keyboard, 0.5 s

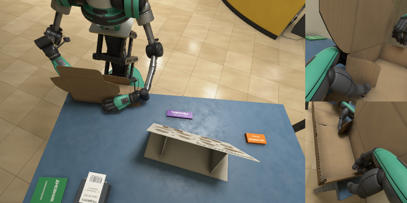R -429 746 608, 0 100 0, 71 0 -70, 32, tips 16 23 124, 21 70 125, 4 71 125, -12 71 121, -27 86 109. L -227 828 509, -79 54 28, 54 42 73, 54, tips 24 -13 125, 22 -78 125, 4 -88 125, -13 -98 122, -28 -104 102. Base. Camera 1631, 4 85 52, 100 -4 0

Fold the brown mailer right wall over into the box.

R> f5 w1 e1 little 0 -11 0 L> x1
